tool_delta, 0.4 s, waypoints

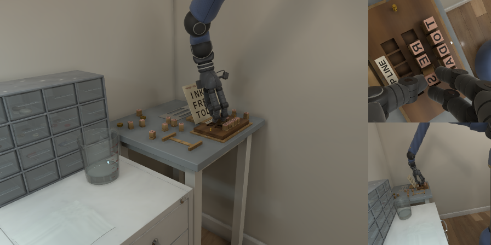R 122 351 965, 23 97 -12, 33 -19 -92, 4, tips 0 -14 176, 15 17 179, -15 8 175. Base. Camera 409, 0 36 93, 100 1 0

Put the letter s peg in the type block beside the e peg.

R499500505500500500496t500505498i500489496m500501500 B500500500
